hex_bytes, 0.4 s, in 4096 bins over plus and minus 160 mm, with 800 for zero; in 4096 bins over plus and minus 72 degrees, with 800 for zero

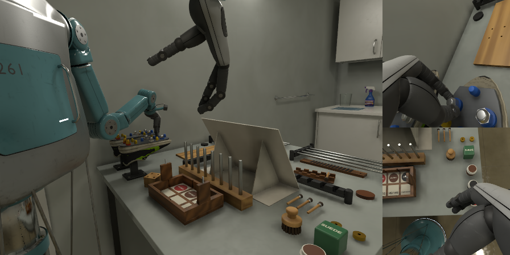R -20 -8 393, -69 65 32, 71 70 10, 96, tips 15 -12 123, 21 106 124, 4 106 125. L -189 231 1109, -1 100 0, -3 0 -100, 3, tips 15 -34 124, 16 -59 125, 7 -44 65. Base. Camera 416, -1 18 98, 100 4 0

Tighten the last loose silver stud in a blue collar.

80080080080080080000080080080080080080080080080080F7F87FA7FE800D05FFF8008008007F77F4804800800800800800800
